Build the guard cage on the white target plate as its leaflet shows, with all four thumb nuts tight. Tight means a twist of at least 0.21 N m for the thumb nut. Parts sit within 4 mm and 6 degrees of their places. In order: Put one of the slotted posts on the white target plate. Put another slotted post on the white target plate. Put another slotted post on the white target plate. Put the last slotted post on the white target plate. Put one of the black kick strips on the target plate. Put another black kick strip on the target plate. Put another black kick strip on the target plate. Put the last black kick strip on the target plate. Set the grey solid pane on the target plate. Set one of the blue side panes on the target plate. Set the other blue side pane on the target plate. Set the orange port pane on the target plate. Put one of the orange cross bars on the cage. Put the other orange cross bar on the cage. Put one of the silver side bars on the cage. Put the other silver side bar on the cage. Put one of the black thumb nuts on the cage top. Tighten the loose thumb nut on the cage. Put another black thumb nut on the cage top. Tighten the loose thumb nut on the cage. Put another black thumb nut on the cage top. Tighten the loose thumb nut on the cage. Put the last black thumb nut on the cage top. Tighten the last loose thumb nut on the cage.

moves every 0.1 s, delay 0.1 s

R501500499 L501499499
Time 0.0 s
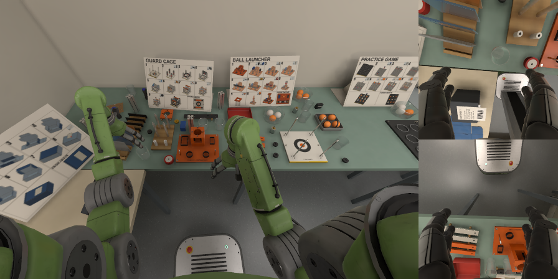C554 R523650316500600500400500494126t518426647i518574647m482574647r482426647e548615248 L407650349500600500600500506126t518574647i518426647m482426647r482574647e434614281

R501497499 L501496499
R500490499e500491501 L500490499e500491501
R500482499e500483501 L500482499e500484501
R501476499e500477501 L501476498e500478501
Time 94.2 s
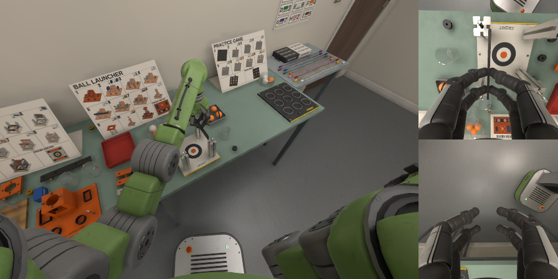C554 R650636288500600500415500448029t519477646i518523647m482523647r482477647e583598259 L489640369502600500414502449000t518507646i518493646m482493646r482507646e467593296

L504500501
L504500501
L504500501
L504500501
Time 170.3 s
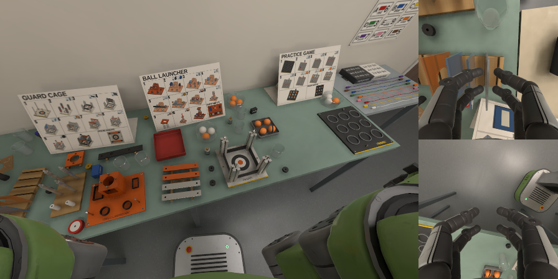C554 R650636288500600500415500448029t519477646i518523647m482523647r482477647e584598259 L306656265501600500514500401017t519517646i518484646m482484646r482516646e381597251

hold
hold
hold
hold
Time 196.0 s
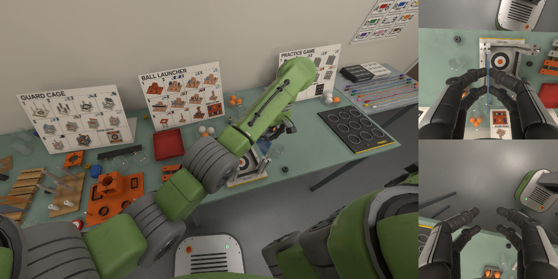C554 R650635288500600500415500448029t519477646i518523647m482523647r482477647e582597259 L554623340500600500404500473000t519506646i518493646m482493646r482507645e501581288

L497499498
hold
hold
hold
L500499499t500476485i500535476r500470482
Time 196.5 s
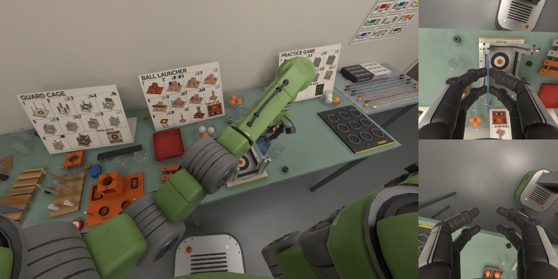C554 R650635288500600500415500448029t519477646i518523647m482523647r482477647e582597259 L554623339500600500404500473000t519506646i518493646m482493646r482507645e500581287

L502500500500501500500
L503501501500502499500
L504500501500502499500
L504500500
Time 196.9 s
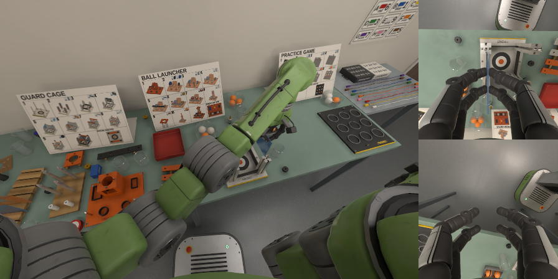C554 R650635288500600500415500448029t519477646i518523647m482523647r482477647e582597259 L555624340500600500403500475000t519506646i518493646m482493646r482507645e501581288

L503501500501501500500
L501502500501501499500
L499504498
L498504498
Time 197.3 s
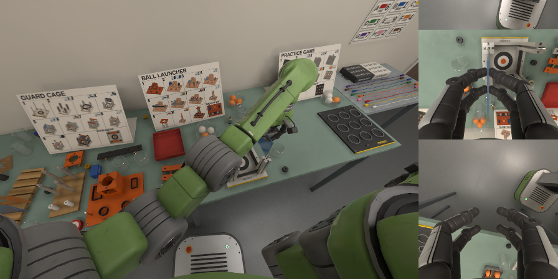C554 R650635288500600500415500448029t519477646i518523647m482523647r482477647e582597259 L557625341501600500403501476000t519506646i518493646m482493646r482507645e502581289

L498504499
L499504499
L499503498
L499501498
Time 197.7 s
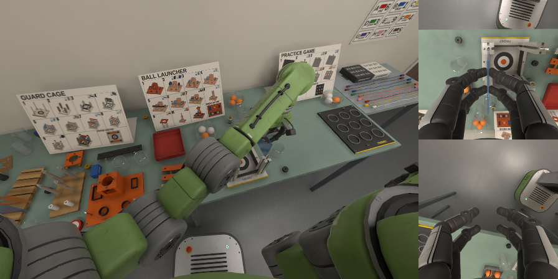C554 R650635288500600500415500448029t519477646i518523647m482523647r482477647e582597259 L557627341501600500403501476000t519506646i518493646m482493646r482507645e502583288

hold
hold
L498504499
L498511499
L499522499
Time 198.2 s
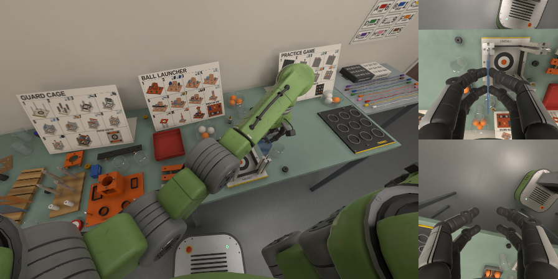C554 R650635288500600500415500448029t519477646i518523647m482523647r482477647e582597259 L557627341501600500403501476000t519506646i518493646m482493646r482507645e502584288

L499532498
L499537498
L499535499
L499526499
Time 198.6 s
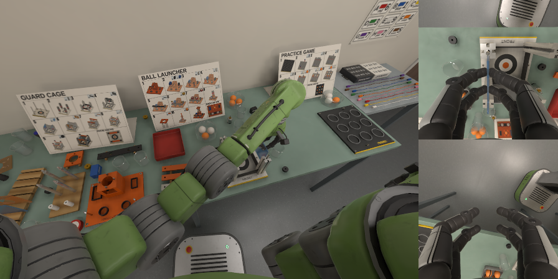C554 R650635288500600500415500448029t519477646i518523647m482523647r482477647e582597259 L557641341501600500403501476000t519506646i518493646m482493646r482507646e501592288

L498515498
L498506498r500471483
hold
hold
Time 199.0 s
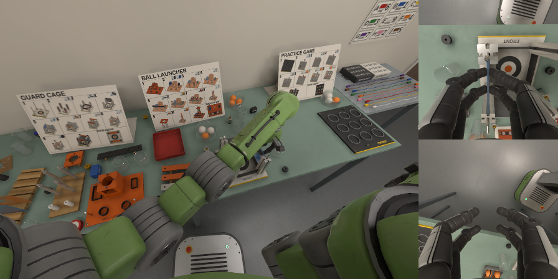C554 R650635288500600500415500448029t519477646i518523647m482523647r482477647e582597259 L556649341501600500403501476000t519506646i518493646m482493646r482507645e500597287

hold
L499499499t500487494i500520490m500517492r500484493
Lt500501500i500501500m500501500r500499500
L499499499i500499500m500499500r500501500
Lt500501500i500499500m500499500r500501500
Lt500501499i500499499m500499499r500501499
L499498499t500502499i500498499m500498499r500502499
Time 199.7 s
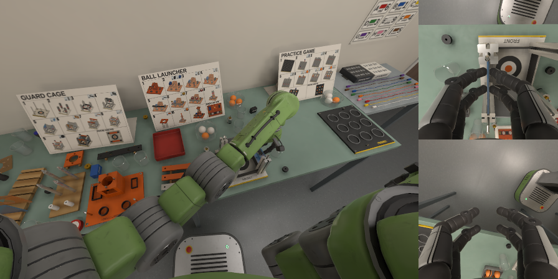C554 R650635288500600500415500448029t519477646i518523647m482523647r482477647e582597259 L557649341501600500403501476002t519508647i518490647m482492647r482509646e501597287

L499493499500500501500t500508500i500493500m500492500r500508500
L499485499
L499474498r500505501
L499467498i500498500
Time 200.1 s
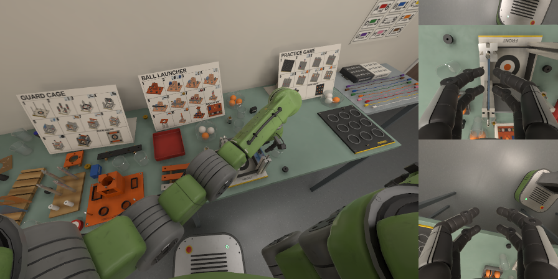C554 R650635288500600500415500448029t519477646i518523647m482523647r482477647e582597259 L556645341500600500403500476015t519516646i518484647m482485646r482516646e501594287

L499471499
L499481499499500500500
L499491499
hold
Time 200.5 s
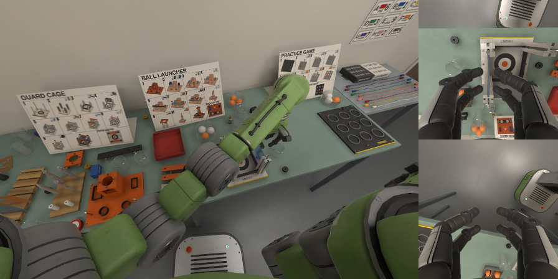C554 R650635288500600500415500448029t519477646i518523647m482523647r482477647e582597259 L557634341500600500403500476017t519517647i518483647m482483646r482517646e502587288

L498499498
L498499498
hold
hold
R499495499e502497500 L499495499e502498501
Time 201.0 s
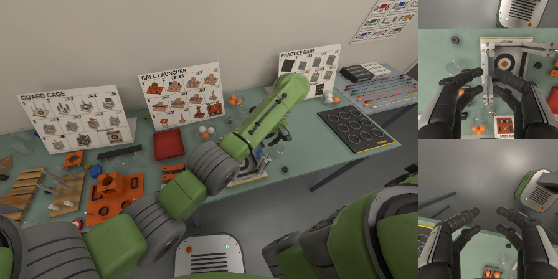C554 R650635288500600500415500448029t519477646i518523647m482523647r482477647e582597259 L557634341500600500403500476017t519517647i518483647m482483646r482517646e502587288

R499488499e502491501 L499488499e502491501
R499480499e502484501 L499480498e502484501
R499479498e502481501 L499479498e502481501
R499479498e502481501 L498479498e501480501
